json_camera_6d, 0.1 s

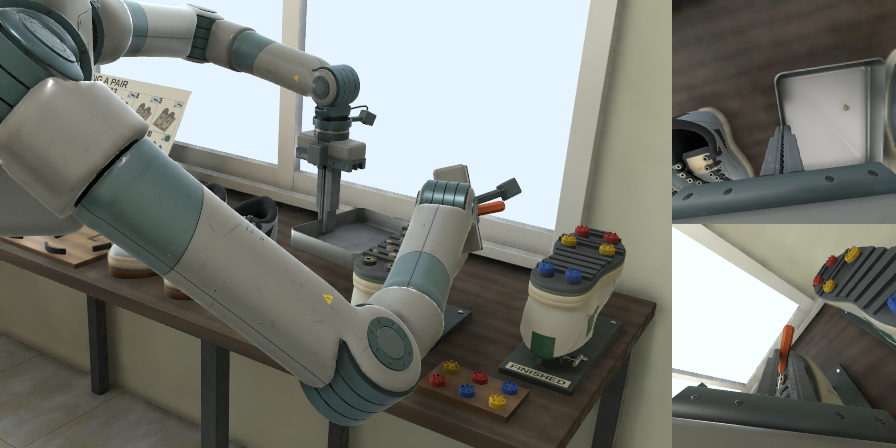R 221 -19 1335, 28 1 96, 18 98 -6, 16. L -18 1 1499, -6 94 33, 75 26 -61, 2. Base. Camera 637, 6 -94 -33
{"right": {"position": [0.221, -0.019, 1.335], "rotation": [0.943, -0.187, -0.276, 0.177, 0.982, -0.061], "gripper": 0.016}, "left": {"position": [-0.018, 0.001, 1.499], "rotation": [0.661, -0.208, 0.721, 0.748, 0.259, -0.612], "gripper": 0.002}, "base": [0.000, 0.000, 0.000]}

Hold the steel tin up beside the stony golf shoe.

{"right": {"position": [0.210, -0.022, 1.342], "rotation": [0.942, -0.188, -0.277, 0.178, 0.982, -0.061], "gripper": 0.000}, "left": {"position": [-0.018, 0.001, 1.499], "rotation": [0.662, -0.208, 0.720, 0.748, 0.255, -0.613], "gripper": 0.000}, "base": [0.000, 0.000, 0.000]}
